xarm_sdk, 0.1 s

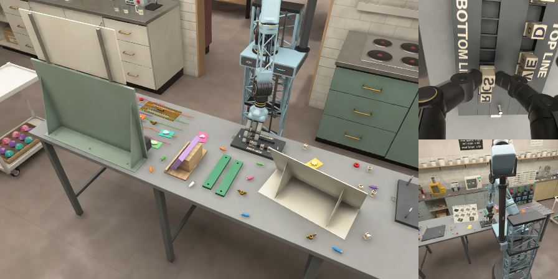R 539 155 59, 9 0 -100, 100 4 9, 12, tips 0 -19 176, 30 95 176, 0 16 178, -30 106 172. Base. Camera 1829 562 1192, -66 -36 -66, -47 88 -1
arm.set_servo_cartesian([538.8, 154.6, 58.8, 175.0, 0.2, 92.3])
arm.set_gripper_position(67)
arm.move_thumb(0.0, -18.8, 175.9)
arm.move_index(30.3, 94.6, 176.3)
arm.move_middle(0.0, 16.4, 178.2)
arm.move_ring(-30.3, 106.1, 171.5)
base.move(0.0, 0.0, 0.0)

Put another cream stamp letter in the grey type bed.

arm.set_servo_cartesian([538.9, 154.7, 53.7, 175.0, 0.2, 92.3])
arm.set_gripper_position(0)
arm.move_thumb(0.0, -10.6, 173.1)
arm.move_index(30.3, 94.5, 176.4)
arm.move_middle(0.0, 4.3, 173.9)
arm.move_ring(-30.3, 108.2, 170.5)
